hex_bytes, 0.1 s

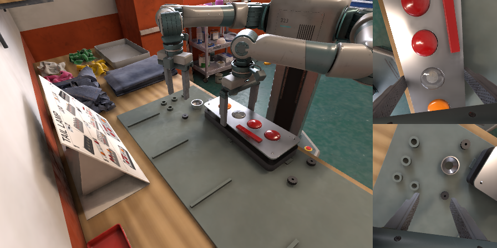R -61 434 746, 0 100 0, 80 0 -60, 68. L 156 478 638, 0 100 0, -85 0 -53, 122. Base. Camera 546, -4 62 78, 100 7 0

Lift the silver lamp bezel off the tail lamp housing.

8008008008008008007828028007C38008008001F4800800800
